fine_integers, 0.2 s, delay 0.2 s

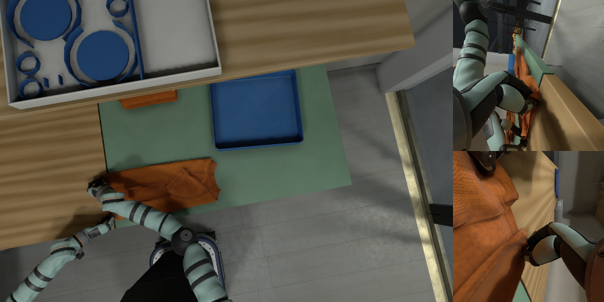R 595 181 13, 57 -1 -82, 0 100 -1, 0, tips 13 34 103, 17 47 104, 3 47 104. L 454 169 14, 57 -14 -81, 0 99 -17, 1, tips 13 -35 103, 17 -49 105, 3 -48 104. Base. Camera 491 -309 1244, 11 -2 -99, -18 -98 0
59484,18127,1344,-24,25359,-150,23,1294,3384,10261,1724,4681,10405,332,4653,10415,45375,16943,1353,-626,25250,-2192,125,1314,-3465,10281,1733,-4928,10468,323,-4772,10421,0,0,0

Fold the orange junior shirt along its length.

59671,18005,1048,-22,25374,-205,0,1637,6069,8815,1657,2837,9518,423,3675,9980,45514,17109,959,-622,25286,-2121,0,1709,-6106,8739,1652,-2929,9485,415,-3800,9983,28,-1,0
